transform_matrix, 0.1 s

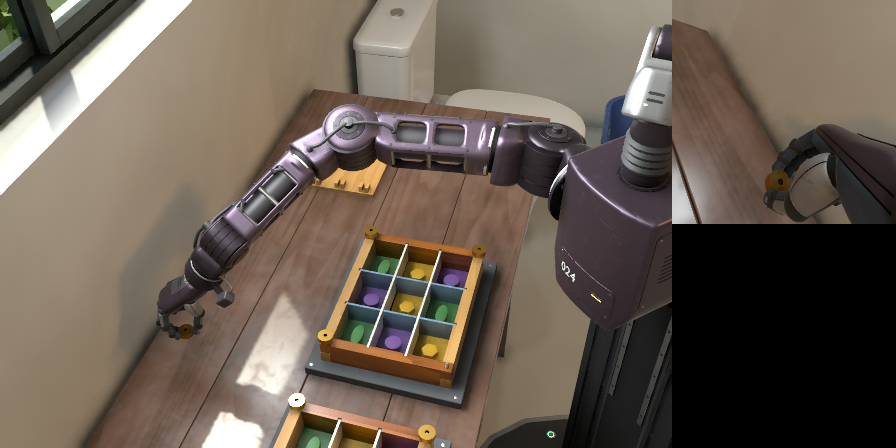R 654 -344 83, 0 0 -100, 94 -34 0, 18, tips 13 24 104, 20 53 105, 6 55 105, -8 35 48, -18 35 43. Base. Camera 737 564 1076, -28 -69 -67, -89 44 -7
matrix: 0.340 0.941 0.003 0.654 0.941 -0.340 0.001 -0.344 0.002 0.003 -1.000 0.083; gripper: 0.018; thumb: 0.013 0.024 0.104; index: 0.020 0.053 0.105; middle: 0.006 0.055 0.105; ring: -0.008 0.035 0.048; little: -0.018 0.035 0.043
base: 0.000 0.000 0.000

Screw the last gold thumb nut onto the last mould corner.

matrix: 0.078 0.997 0.003 0.626 0.997 -0.078 0.003 -0.323 0.003 0.003 -1.000 0.103; gripper: 0.003; thumb: 0.014 0.040 0.098; index: 0.019 0.045 0.102; middle: 0.005 0.045 0.102; ring: -0.009 0.034 0.048; little: -0.018 0.034 0.044
